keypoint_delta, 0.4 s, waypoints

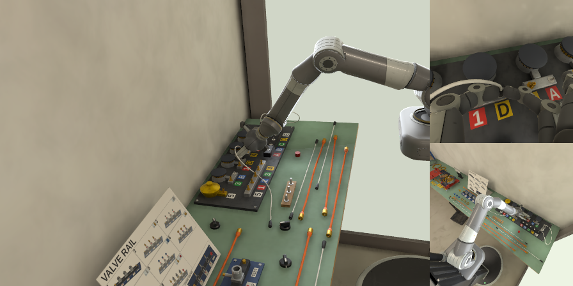R 9 963 1737, -52 72 46, 62 -4 78, 4, tips 0 -15 158, 30 112 167, 0 12 161, -30 111 167. Base. Camera 1019, -6 46 89, 99 12 0

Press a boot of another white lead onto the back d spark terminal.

R501520500502499503497500496t500526481i500500500m500460465r500500500 B500500500
